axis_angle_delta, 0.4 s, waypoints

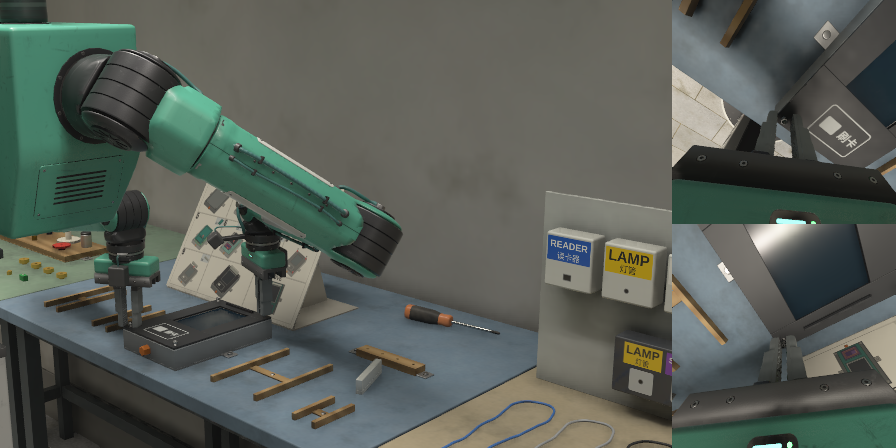R 473 -60 62, 1 0 -100, 32 95 0, 7. L 263 81 58, 0 0 -100, 50 -87 0, 17. Base. Camera -654 -1344 638, 70 68 -23, 70 -72 0

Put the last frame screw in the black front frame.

right position: 0.0 0.0 -0.1; rotation: 0.00 0.00 -1.00 53.0; gripper: 0.0
left position: 0.0 0.0 0.0
base: 0.0 0.0 0.0
